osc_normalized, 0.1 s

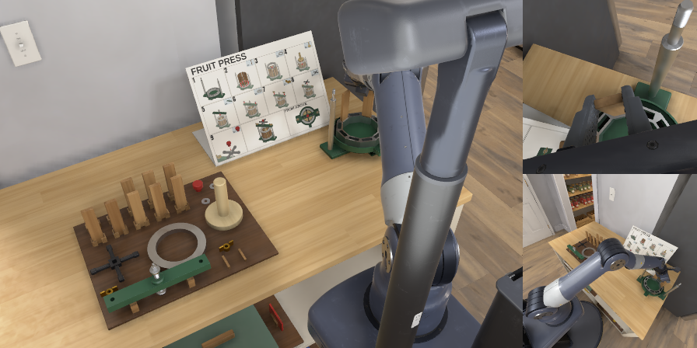R 691 -378 156, 39 -53 -75, -80 -59 0, 29. Base. Camera -329 491 1041, 66 -32 -68, -47 -88 -4

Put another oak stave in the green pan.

[0.001, 0.000, -0.017, 0.000, 0.000, 0.000, 0.67, 0.000, 0.000, 0.000]
